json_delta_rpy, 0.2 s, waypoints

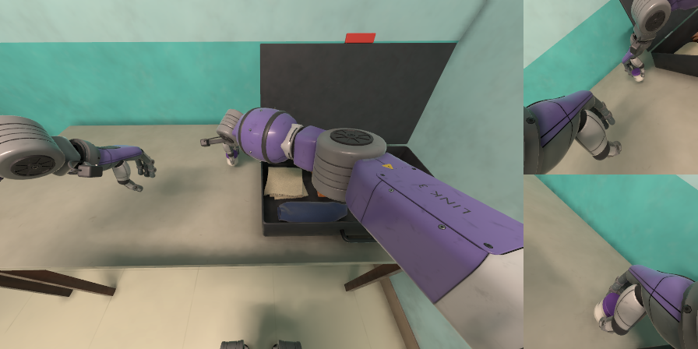R 650 116 64, 0 0 -100, 96 26 0, 35, tips 16 21 124, 22 71 125, 4 71 126, -13 64 121. L 454 312 161, 0 0 -100, -99 17 0, 32, tips 15 -24 124, 21 -71 125, 4 -70 125, -13 -71 121. Base. Head 0 49. Camera 162 0 519, 66 0 -75, 0 -100 0

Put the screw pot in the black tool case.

{"right": {"position": {"x": -4.0, "y": -4.0, "z": 30.0}, "rotation": {"roll": 0.0, "pitch": 0.1, "yaw": 0.0}, "grip": 0.21, "thumb": {"thumb_x": 0.9, "thumb_y": 19.3, "thumb_z": -4.8}, "index": {"index_x": -0.8, "index_y": -11.9, "index_z": -2.9}, "middle": {"middle_x": 0.6, "middle_y": -8.1, "middle_z": -2.4}, "ring": {"ring_x": 0.0, "ring_y": -0.1, "ring_z": 0.0}}, "left": {"position": {"x": 0.1, "y": -0.1, "z": 0.3}, "thumb": {"thumb_x": 0.1, "thumb_y": 0.2, "thumb_z": 0.0}, "index": {"index_x": 0.0, "index_y": -0.1, "index_z": 0.0}, "middle": {"middle_x": 0.0, "middle_y": -0.1, "middle_z": 0.0}, "ring": {"ring_x": 0.0, "ring_y": 0.6, "ring_z": -0.1}}, "base": {"forward": 0.1, "left": 0.2, "turn_left": 0.0}}
